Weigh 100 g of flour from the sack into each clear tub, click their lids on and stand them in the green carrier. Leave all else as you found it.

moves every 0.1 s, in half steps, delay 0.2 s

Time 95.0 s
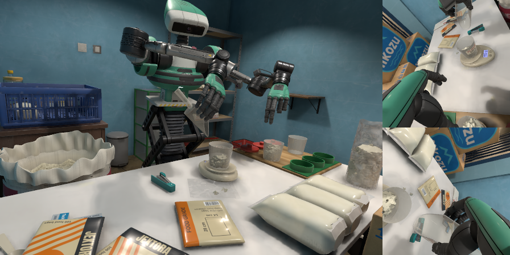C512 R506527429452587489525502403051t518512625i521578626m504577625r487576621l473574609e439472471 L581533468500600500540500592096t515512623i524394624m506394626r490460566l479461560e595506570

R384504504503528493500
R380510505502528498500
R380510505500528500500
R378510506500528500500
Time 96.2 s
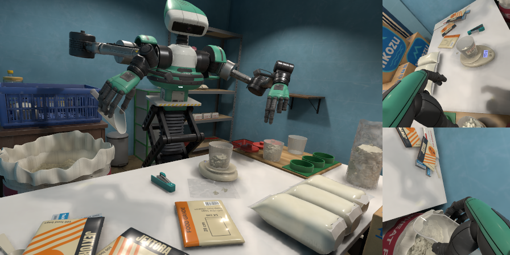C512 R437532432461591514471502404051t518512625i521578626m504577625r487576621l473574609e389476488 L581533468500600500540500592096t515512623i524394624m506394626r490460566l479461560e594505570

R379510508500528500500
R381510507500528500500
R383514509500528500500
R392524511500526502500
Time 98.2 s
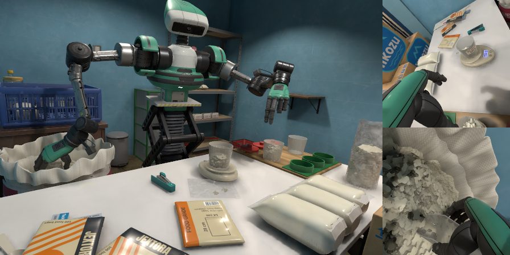C512 R379595444474591532426502433051t517512625i521578626m504577625r487576621l473574609e381487496 L581533468500600500540500592096t515512623i524394624m506394626r490460566l479461560e595506570

R526512470467500472500
R531512465467500472500
R534512460467500472500
R531504465467498472500
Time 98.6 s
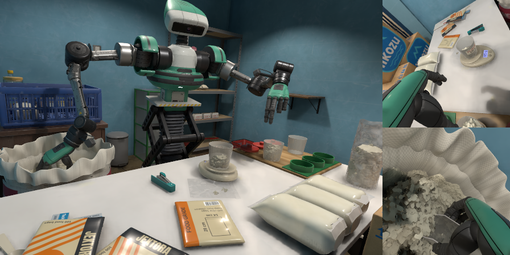C512 R386598437495600508427501432051t517512625i521578626m504577625r487576621l473574609e378487500 L581533468500600500540500592096t515512623i524394624m506394626r490460566l479461560e595506570

R525492474467498472500
R505478493468500474500
R488460511468502476500
R480430521473500477500t505557477m501481495
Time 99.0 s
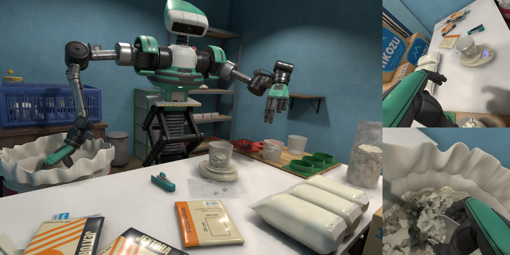C512 R391598431512599488427500431051t515512625i521578626m504577625r487577622l473575609e377486501 L581533468500600500540500592096t515512623i524394624m506394626r490460566l479461560e595506570

R482406522480500482500e452460590
R487402515488500490500
R492420510495500495500
R495454505
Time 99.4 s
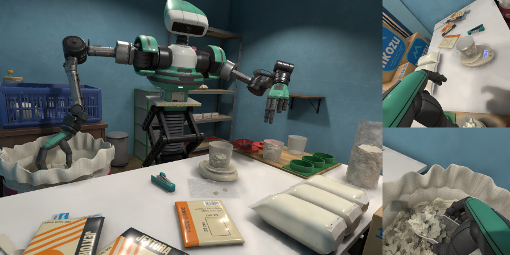C512 R389580434525592471427499432051t517512625i521578626m504577626r487576622l473575609e367478519 L581532468500600500540500592096t515512623i524394624m506394626r490460566l479461560e594505570

hold
hold
hold
hold
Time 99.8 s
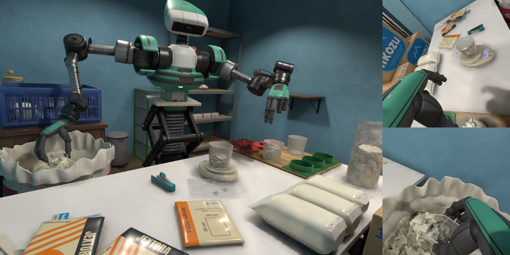C512 R388575434526592471427499432051t517512625i521578626m504577626r487576622l473575609e366476523 L581533468500600500540500592096t515512623i524394624m506394626r490460566l479461560e594505570

hold
hold
R476498530
R458498550
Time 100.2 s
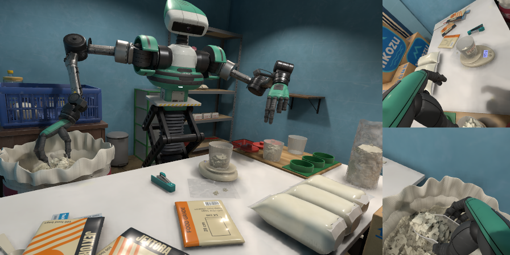C512 R388575434526592471427499432051t517512625i521578626m504577626r487576622l473575609e366476523 L581533468500600500540500592096t515512623i524394624m506394626r490460566l479461560e594505570

R483498518
R530496467
R538486457
R518468478
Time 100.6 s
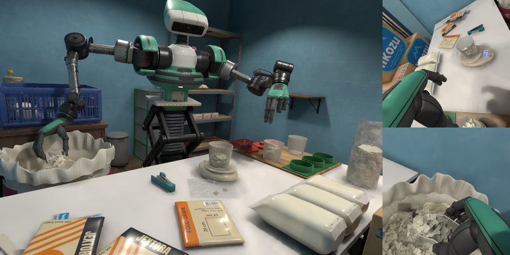C512 R384574439526592471427499432051t517512625i521578626m504577626r487576622l473575609e364474528 L581532469500600500540500592096t515512623i524394624m506394626r490460566l479461560e594505570

R502438498
R499412504498500498500
R509402504
R523408501498498498500e495480544
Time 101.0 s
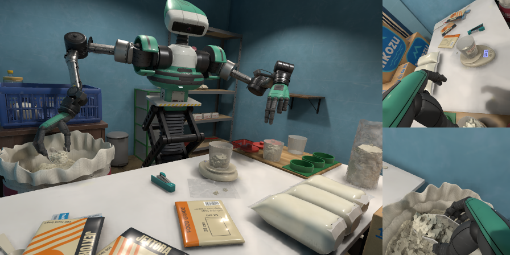C512 R388563434526592471427499432051t517512625i521578626m504577626r487576622l473575609e364471529 L581533468500600500540500592096t515512623i524394624m506394626r490460566l479461560e594505570

R545428501498494498500
R564446501498492498500
R586466500500490498500
R602480501500488498500
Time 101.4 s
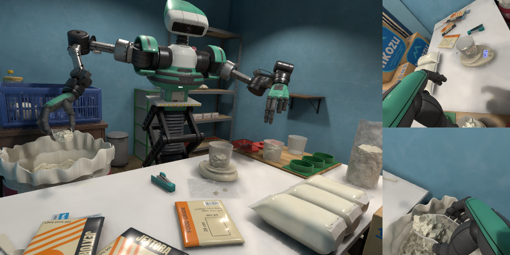C512 R394549435528591470428499430051t517512625i521578626m504577626r487576622l473575609e364469535 L581533468500600500540500592096t515512623i524394624m506394626r490460566l479461560e594506570

R611488501500486500500
R613490500500486500500
R613490500500486498500
R611490501500486498500
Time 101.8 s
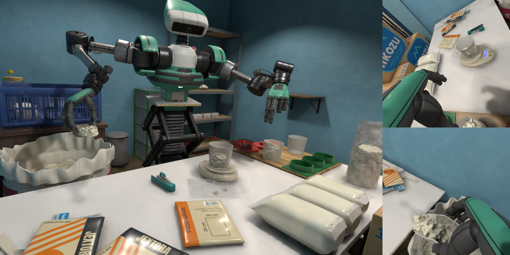C512 R418545435531591473435499424051t517512625i521578626m504577626r487576622l473575609e365471527 L581533468500600500540500592096t515512623i524394624m506394626r490460566l479461560e594505570

R608488499500482498500
R606490498500478498500
R603490494500476498500
R598490491500472498500
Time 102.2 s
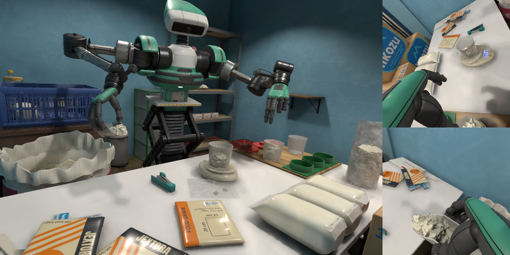C512 R438543436534591476444499417051t517512625i521578626m504577626r487576622l473575609e368475517 L581533468500600500540500592096t515512623i524394624m506394626r490460566l479461560e595505570

R595490486500468498500
R593490484498464498500
R592488482498462498500
R590490481500462500500
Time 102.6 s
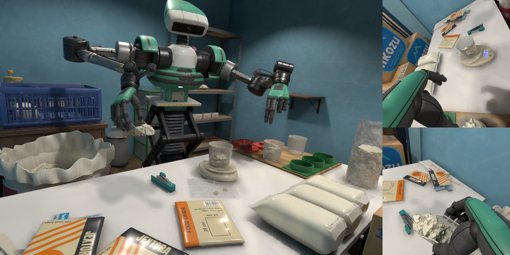C512 R461541433540590484465499406051t517512625i521578626m504577626r487576622l473575609e375480503 L581533468500600500540500592096t515512623i524394624m506394626r490460566l479461560e594505570

R590490481500462500500
R590490481500460498500e541510454
R590488481498460498500e547506453
R590488481498462498500
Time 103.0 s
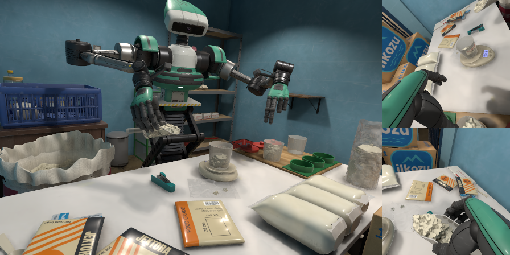C512 R477540431542590495488500401051t517512625i521578626m504577626r487576622l473574609e381483495 L581533468500600500540500592096t515512623i524394624m506394626r490460566l479461560e594505570

R590492481500462498500
R590494481500462500500
R583502484497468507500
R573510488496476511500
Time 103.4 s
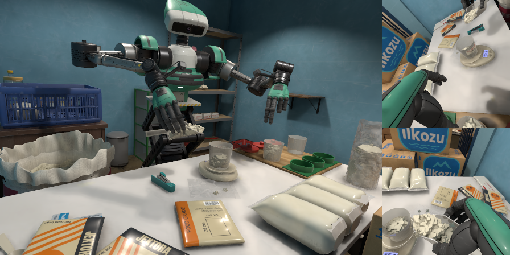C512 R498538427543590508520499402051t517512625i521578626m504577626r487576622l473574609e395485484 L581533468500600500540500592096t515512623i524394624m506394626r490460566l479461560e595506570

R554514495497484513500
R536512496496490511500
R516508499497496507500
hold
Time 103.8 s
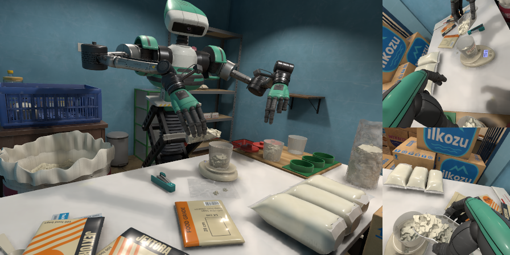C512 R509540425534593512533500405051t517512625i521578626m504577626r487576622l473574609e405487478 L582533468500600500540500592096t515512623i524394624m506394626r490460566l479461560e595506570

R498498500
hold
hold
hold
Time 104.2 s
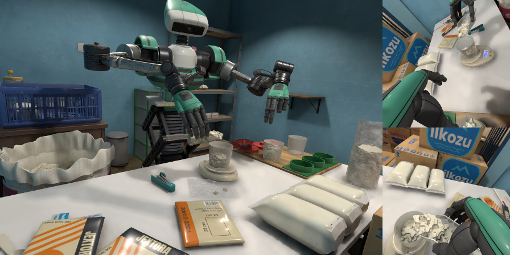C512 R510541425533594511534500406051t517512625i521578626m504577626r487576622l473574609e408487477 L581533468500600500540500592096t515512623i524394624m506394626r490460566l479461560e595506570

R502496502497500505500
R504494501496500511500
R509490504494500522500
R513488505492500530500t502556478
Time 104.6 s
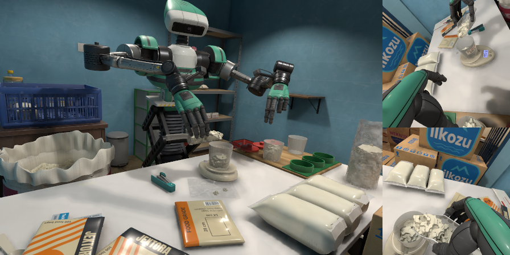C512 R511541425531595510534499406051t517512625i521578626m504577626r487576622l473574609e408487477 L581533468500600500540500592096t515512623i524394624m506394626r490460566l479461560e595506570

R518484508489500535500
R518484508488500537500e559476481
R518484506488500537500e560474485
R516484507488500537500e565476486
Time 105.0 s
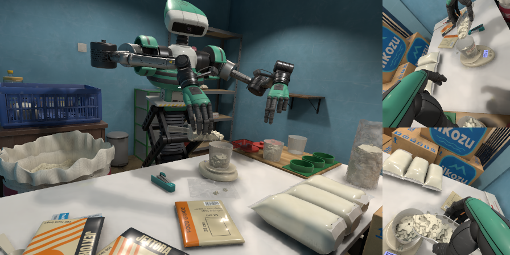C512 R513538426507600503534500406051t517512625i521578626m504577626r487576622l473575609e419484473 L581533468500600500540500592096t515512623i524394624m506394626r490460566l479461560e595506570

R518484508488498537500
R518488508488500539500
R520486506490500539500
R518490506490500539500
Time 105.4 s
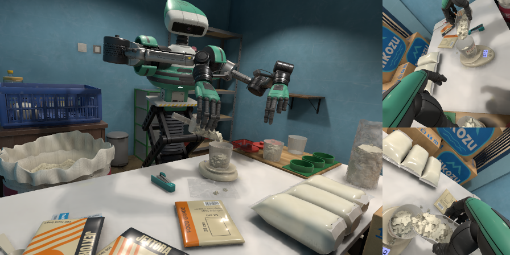C512 R515536427484599495534501406051t517512625i521578626m504577626r487576622l473575609e429480471 L581533468500600500540500592096t515512623i524394624m506394626r490460566l479461560e595506570

R518490506488500537500
R518492506488500537500
R518492506490500537500
R516494507491500535500
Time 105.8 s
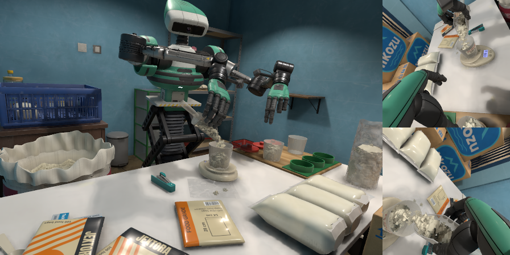C512 R517533428458590487533502406051t517512625i521578626m504577626r487576622l473575609e444477471 L581533468500600500540500592096t515512623i524394624m506394626r490460566l479461560e595506570

R511494506491500524500e548490512
R507496505493498516500
hold
hold
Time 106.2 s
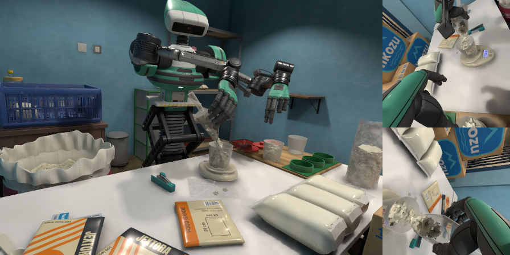C512 R520531429440577481533502406051t517512625i521578626m504577626r487576622l473575609e458475474 L582533468500600500540500592096t515512623i524394624m506394626r490460566l479461560e595506570

hold
hold
hold
hold
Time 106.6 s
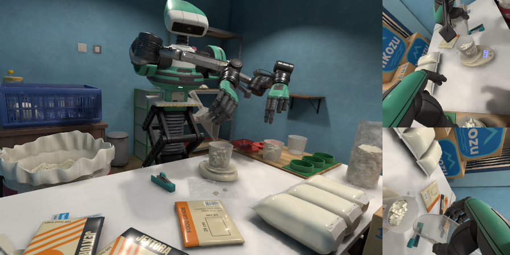C512 R520531429439577480533502406051t517512625i521578626m504577626r487576622l473575609e458475474 L581533468500600500540500592096t515512623i524394624m506394626r490460566l479461560e595506570

hold
R487494499501502496500
R473488500504506491500
R449478499506510480500
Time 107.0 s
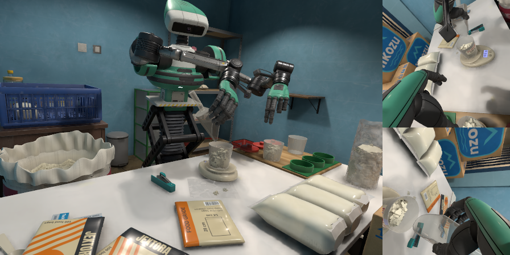C512 R520531429439577481533502406051t517512625i521578626m504577626r487576622l473575609e458476474 L581533468500600500540500592096t515512623i524394624m506394626r490460566l479461560e595506570

R429472501507512474500
R408472501506516472500
R400480503506520478500e389490499
R391494505503524487500
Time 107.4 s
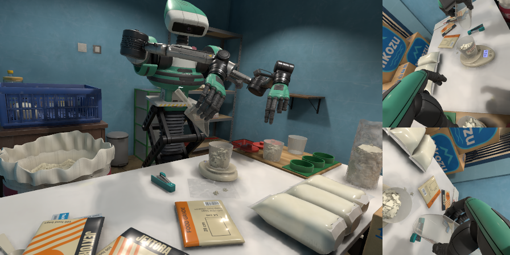C512 R506527429452587489526502403051t517512625i521578626m504577626r487576622l473575609e439474471 L581533468500600500540500592096t515512623i524394624m506394626r490460566l479461560e595506570

R387504508503528493500
R384512511502530498500
R383510509500530500500
R381510509500528502500e416502528
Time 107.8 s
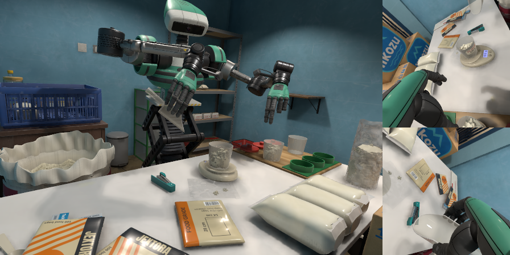C512 R487527430457590497510502401051t517512625i521578626m504577626r487576622l473575609e423474472 L581533468500600500540500592096t515512623i524394624m506394626r490460566l479461560e594505570

R381510509502528500500
R382510511502530500500
R382512511500530500500
R381510509500530500500
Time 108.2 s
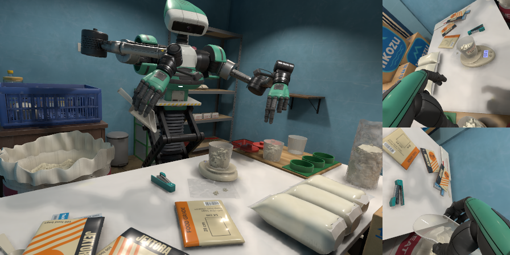C512 R463529432458591506490502401051t517512625i521578626m504577626r487576622l473575609e406475478 L581532468500600500540500592096t515512623i524394624m506394626r490460566l479461560e594505570

R381510509500530500500
R381510509500528500500
R382510511500528500500
R382510511500528500500
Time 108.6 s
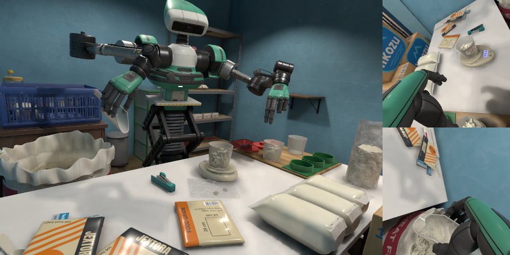C512 R438532434461591515469502405051t517512625i521578626m504577626r487576622l473575609e390477487 L581533468500600500540500592096t515512623i524394624m506394626r490460566l479461560e594505570

R381510509500530500500
R384512511500528502500
R388516514502528502500e464508553
R402530519502526502500e473510545
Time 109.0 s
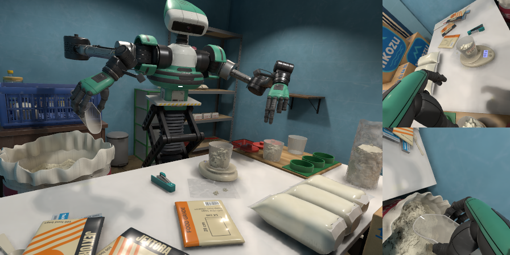C512 R411534437466591523448502414051t517512625i521578626m504577626r487576622l473575609e376478502 L581533468500600500540500592096t515512623i524394624m506394626r490460566l479461560e594505570

R417546524503522503500e481510535
R439564529505518505500e489504523
R453582539508514507500e496504511
R466594544508512509500e503504497
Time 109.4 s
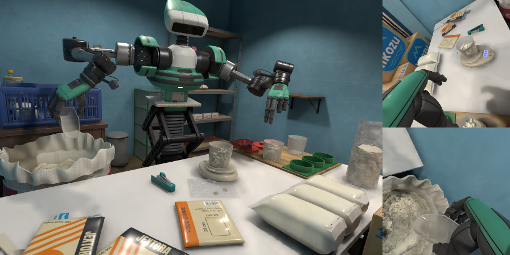C512 R395541441468590529436503423051t517512625i521578626m504577626r487576622l473575609e372480509 L581533468500600500540500592096t515512623i524394624m506394626r490460566l479461560e595506570

R473600547508510510500e508504488
R478604548508510510500e512506479
R477606546508510509500
R484608532508508507500
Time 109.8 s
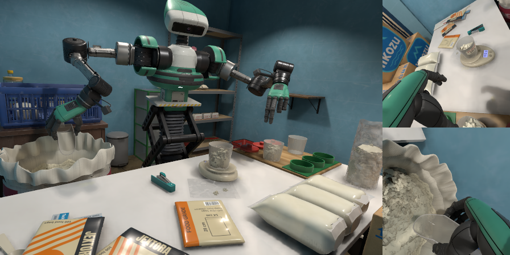C512 R388561450466586538430503429051t517512625i521578626m504577626r487576622l473575609e371480509 L581532468500600500540500592096t515512623i524394624m506394626r490460566l479461560e595506570

R496608517503506503500
R506602501498502498500 L500500500
R512592489492500493500e541522452
R516562480483500485500
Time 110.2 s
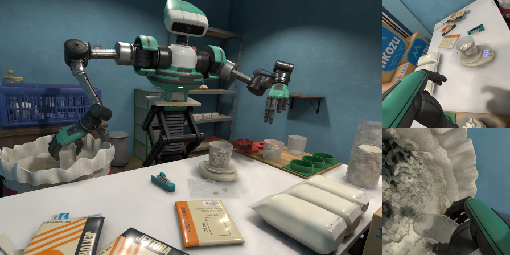C512 R385583456465583543426503433051t517512625i521578626m504577626r487576622l473575609e377484501 L581533468500600500540500592096t515512623i524394624m506394626r490460566l479461560e594505570

R521530473473500477500
R520514477470500474500
R521512475468500474500
R523512473468500474500
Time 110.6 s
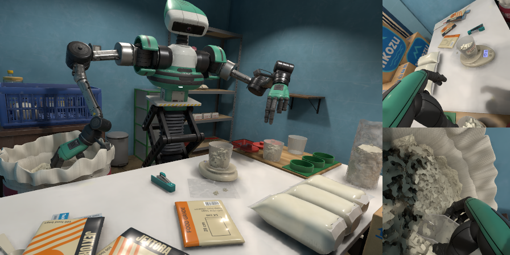C512 R389595451475592531426503433051t517512625i521578626m504577626r487576622l473575609e381487496 L581533468500600500540500592096t515512623i524394624m506394626r490460566l479461560e594505570

R526512470467500472500
R528512467467500472500
R531510465468500474500
R526502470470500474500
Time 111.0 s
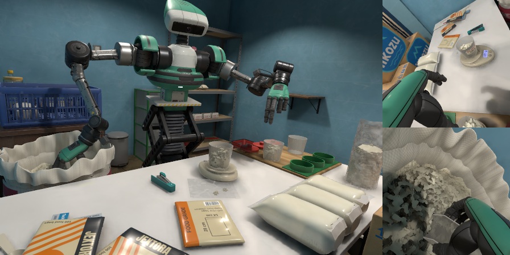C512 R396598444495600507427501432051t517512625i521578626m504577626r487576622l473575609e378486500 L581533468500600500540500592096t515512623i524394624m506394626r490460566l479461560e594505570

R521492481469498472500
R503478497468498474500
R488458513470500476500
R482430520475500479500
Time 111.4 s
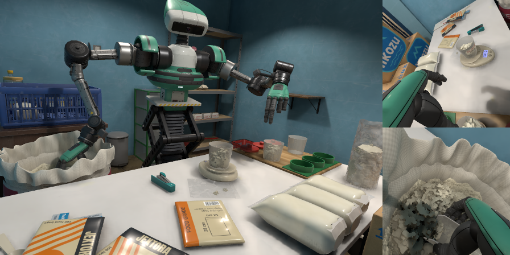C512 R400597439514598485427500432051t516512625i521578626m504577626r487576622l473575609e375485504 L581533468500600500540500592096t515512623i524394624m506394626r490460566l479461560e594505570

R484408520480500482500e453462596
R488406513488500490500
R495420507495500495500
R498454502
